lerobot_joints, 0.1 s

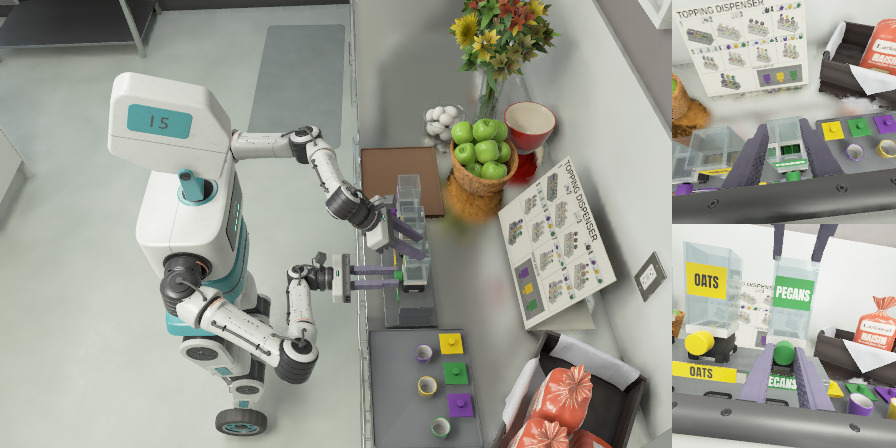R joints 81 32 -116 123 -21 -96 111, 555 -110 1062, 100 0 0, 0 -100 0, 28. L joints 104 -12 -77 61 54 -92 69, 609 -110 1202, 71 2 -71, 2 -100 -1, 45. Torso joints 399. Base. Camera 443 -866 2283, -3 61 -79, 100 0 -4
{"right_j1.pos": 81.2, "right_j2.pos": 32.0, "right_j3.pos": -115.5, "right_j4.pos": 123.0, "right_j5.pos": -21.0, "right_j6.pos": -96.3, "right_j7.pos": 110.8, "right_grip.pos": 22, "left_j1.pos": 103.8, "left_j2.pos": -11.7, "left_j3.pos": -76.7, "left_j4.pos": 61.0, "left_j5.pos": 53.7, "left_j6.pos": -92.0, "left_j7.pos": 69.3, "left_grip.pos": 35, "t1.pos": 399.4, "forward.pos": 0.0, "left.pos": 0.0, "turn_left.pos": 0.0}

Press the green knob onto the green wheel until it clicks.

{"right_j1.pos": 81.5, "right_j2.pos": 31.6, "right_j3.pos": -114.4, "right_j4.pos": 119.2, "right_j5.pos": -20.0, "right_j6.pos": -93.2, "right_j7.pos": 111.6, "right_grip.pos": 1, "left_j1.pos": 102.0, "left_j2.pos": -12.1, "left_j3.pos": -77.0, "left_j4.pos": 59.0, "left_j5.pos": 54.7, "left_j6.pos": -90.5, "left_j7.pos": 68.5, "left_grip.pos": 35, "t1.pos": 397.9, "forward.pos": 0.0, "left.pos": 0.0, "turn_left.pos": 0.0}
